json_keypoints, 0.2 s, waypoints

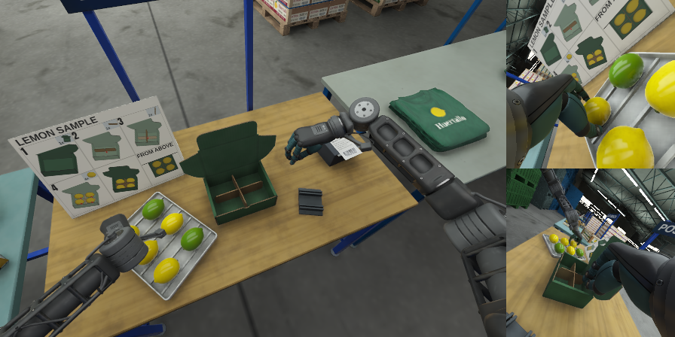R 551 -284 177, 8 41 -91, 18 89 42, 0, tips 14 41 123, 24 48 125, 6 50 125, -10 41 61. L 560 258 43, 6 27 -96, -94 -30 -14, 34, tips 15 -13 124, 15 -79 125, 6 -44 70, -10 -40 62. Camera 225 -26 727, 51 -20 -83, -37 -93 0
{"right": {"points": [541.8, -332.9, 285.9, 549.6, -292.8, 172.6, 553.2, -275.0, 180.9], "thumb": [14.2, 41.1, 123.1], "index": [23.9, 48.0, 124.9], "middle": [6.0, 49.7, 125.2], "ring": [-10.1, 40.9, 60.8]}, "left": {"points": [552.6, 226.1, 157.9, 534.3, 250.3, 38.7, 585.2, 266.3, 46.3], "thumb": [15.0, -12.6, 124.4], "index": [14.9, -79.4, 125.5], "middle": [6.3, -43.5, 70.2], "ring": [-9.9, -40.3, 62.0]}}

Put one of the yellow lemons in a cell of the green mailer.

{"right": {"points": [541.9, -332.9, 285.9, 549.7, -292.8, 172.6, 553.3, -274.8, 181.0], "thumb": [13.5, 43.3, 122.3], "index": [24.8, 50.4, 124.8], "middle": [6.0, 49.6, 124.4]}, "left": {"points": [552.7, 226.1, 158.3, 541.8, 252.6, 40.2, 578.2, 264.0, 45.7], "thumb": [15.3, -27.7, 122.4], "index": [16.0, -65.0, 123.5], "middle": [6.3, -43.5, 67.2], "ring": [-9.9, -40.3, 59.0]}}
